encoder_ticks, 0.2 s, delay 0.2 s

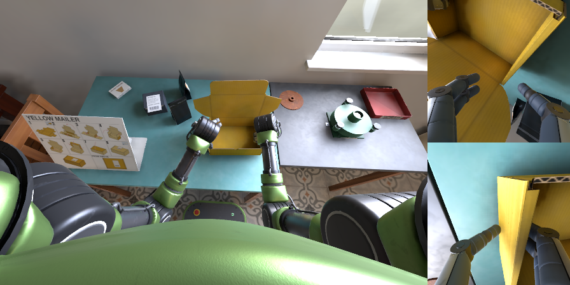R joints -6 -1 105 -34 -93 -91, 501 -226 827, 18 12 -98, -10 99 10, 10, tips 0 -5 143, 12 23 146, -12 22 146. L joints -31 -2 118 -29 -104 -35, 510 42 920, 64 -27 -71, -21 84 -51, 65, tips 0 42 146, 12 -40 147, -12 -40 147. Torso joints 638. Base. Camera 94 3 1622, 43 2 -90, 5 -100 0
1981,2041,3242,1657,985,1014,10,0,-5,143,12,23,146,-12,22,146,1700,2020,3387,1722,865,1646,65,0,42,146,12,-40,147,-12,-40,147,638,0,0,2048

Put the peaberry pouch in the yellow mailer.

1974,2074,3394,1614,830,959,28,0,-21,144,12,24,147,-12,22,147,1696,1981,3283,1377,907,1728,126,0,73,146,12,-72,146,-12,-72,147,638,0,0,2048
